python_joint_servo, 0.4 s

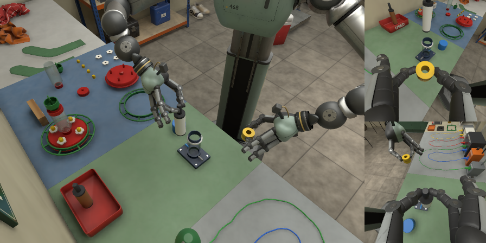R joints 63 46 -53 99 -64 15 148, 580 -66 279, 12 80 -59, 99 -15 0, 9, tips 0 -14 144, 23 78 145, 0 13 146, -23 81 144. L joints 33 58 -30 108 -64 14 139, 522 166 206, 19 -79 -58, -97 -24 1, 30, tips 0 25 145, 23 -84 143, 0 -23 146, -23 -84 143. Torso joints 833. Base. Camera 1077 196 862, -58 -29 -76, -45 89 0
right.servo_j([1.108, 0.807, -0.928, 1.724, -1.125, 0.264, 2.577])
right.gripper.move(0.009)
right.move_thumb(0.000, -0.014, 0.144)
right.move_index(0.023, 0.078, 0.145)
right.move_middle(0.000, 0.013, 0.146)
right.move_ring(-0.023, 0.081, 0.144)
left.servo_j([0.577, 1.020, -0.524, 1.892, -1.118, 0.251, 2.424])
left.gripper.move(0.030)
left.move_thumb(0.000, 0.025, 0.145)
left.move_index(0.023, -0.084, 0.143)
left.move_middle(0.000, -0.023, 0.146)
left.move_ring(-0.023, -0.084, 0.143)
torso.move(0.833)
base.move(0.000, 0.000, 0.000)

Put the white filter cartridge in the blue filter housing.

right.servo_j([1.124, 0.727, -0.961, 1.728, -1.139, 0.270, 2.561])
right.gripper.move(0.000)
right.move_thumb(0.000, 0.006, 0.134)
right.move_index(0.023, 0.079, 0.145)
right.move_middle(0.000, -0.016, 0.130)
right.move_ring(-0.023, 0.080, 0.144)
left.servo_j([0.576, 1.020, -0.524, 1.893, -1.117, 0.251, 2.424])
left.gripper.move(0.015)
left.move_thumb(0.000, -0.014, 0.125)
left.move_index(0.023, -0.089, 0.140)
left.move_middle(0.000, 0.034, 0.098)
left.move_ring(-0.023, -0.089, 0.140)
